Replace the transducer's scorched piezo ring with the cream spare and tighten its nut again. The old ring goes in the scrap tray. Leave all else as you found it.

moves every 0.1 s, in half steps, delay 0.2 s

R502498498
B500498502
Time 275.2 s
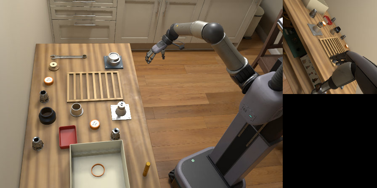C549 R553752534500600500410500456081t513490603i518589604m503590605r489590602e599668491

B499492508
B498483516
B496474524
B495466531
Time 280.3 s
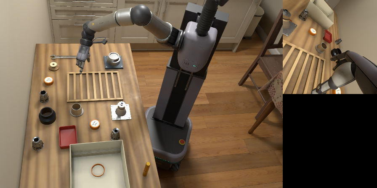C549 R457752509500600500468500405060t513490603i513588604m505537564r492533560e520668511

R504500497497500501500
R505504487493498501500
R508514473487498500500
R512522457476496498500e484510509
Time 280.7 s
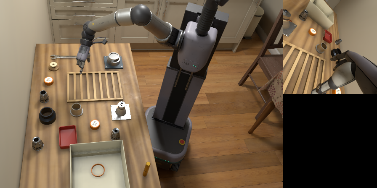C549 R457752509500600499468499405060t513489603i513588604m505536563r492534556e520668512

R517528439467498498500e476514514
R521532423457498499500e472518519
R524530409447502501500e466520525
R526526398440506502500e462524532
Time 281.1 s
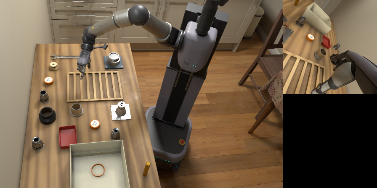C549 R459756500501599485470486406060t513489603i513588604m505536563r492534556e518670513

R525518391435512503500e458528536
R524508388432520504500
R520494392429530505500
R516484399430542503500
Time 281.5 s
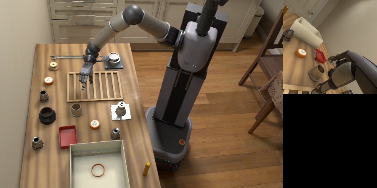C549 R463761482499587451467454418060t513489603i513588604m505536563r492534556e512673518

R509474412436554501500e457546550
R503468427443562496500e460548553
R497464442453568490500e462550552
R496462457466572486500e469546549
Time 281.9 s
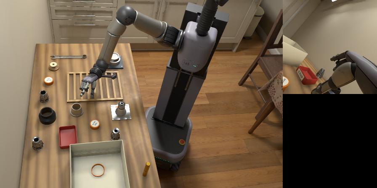C549 R465757463481562424451426453060t513489603i513588604m505536563r492534556e505680525

R499462472481574481500e474542543
R507464483495570477500e479536539
R518468492509562471500e485528533
R530472498523552467500e489522528
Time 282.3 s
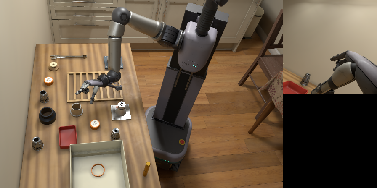C549 R463751456453549427434426493060t513489603i513588604m505536563r492534556e499687533

R544474503534542462500e494516524
R561476506541528458500e495512522
R575476509545516454500e496510520
R585476512547504455500e497508519
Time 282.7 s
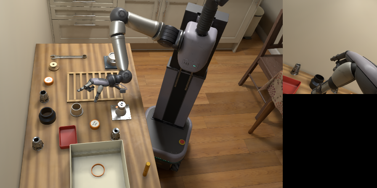C549 R466747456444564447422438507060t513489603i513588604m505536563r492534556e497691538

R592476516547492455500e497508519
R595474517544482456500e498510517
R594472519541476458500e498508517
R591470522536472463500e500508513
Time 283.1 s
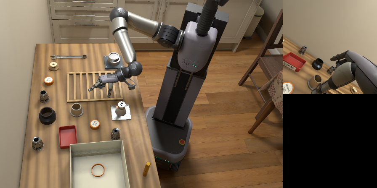C549 R482743459465590473407463495060t513489603i513588604m505536563r492534556e497693541

R583470522533470468500e500504513
R573472524528470474500e500504513
R563474523523472478500e500506509
R551478519518478483500
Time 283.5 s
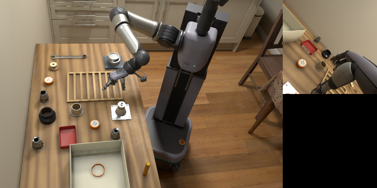C549 R498739464488599490404486474060t513489603i513588604m505536563r492534556e496694544

R538484514512484486500
R525490509507488492500
R513494505
hold
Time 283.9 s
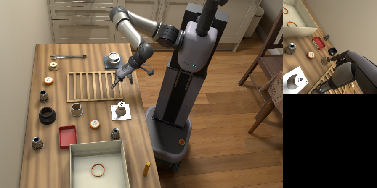C549 R506735467499600499408499462060t513489603i513588604m505536563r492534556e496694545

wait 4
R503498499
hold
hold
R503502499
R503514499e501514498
R503530499e501532498
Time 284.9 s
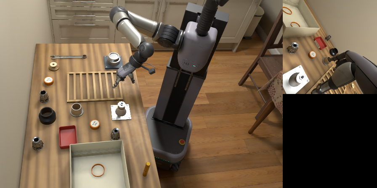C549 R507735468500600500409500460060t513489603i513588604m505536563r492534556e496694546

R503548499e499548497
R503556499e498552499
R503554499e498550499
R503546499e500546500
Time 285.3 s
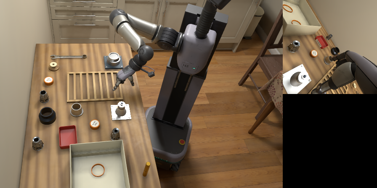C549 R507741467500600500408500460060t513489603i513588604m505536563r492534556e496699546

R503546499e500546500
R503542499e500546500
R502544501e500546500
R502540501e500544500
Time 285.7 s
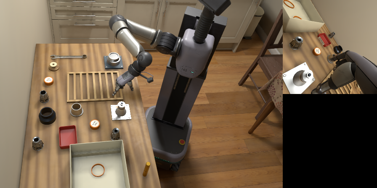C549 R508750467500600500408500460060t513489603i513588604m505536563r492534556e496707546

R502538501e500542500
R503534499e502540501
R503524499e503534499
Re503522499
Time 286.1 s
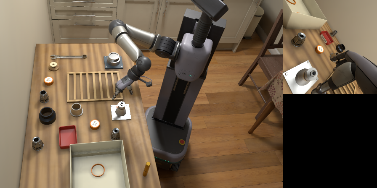C549 R508757467500600500409500460060t513489603i513588604m505536563r492534556e496714546

hold
hold
hold
R500500500500502500500t500501500i500499500
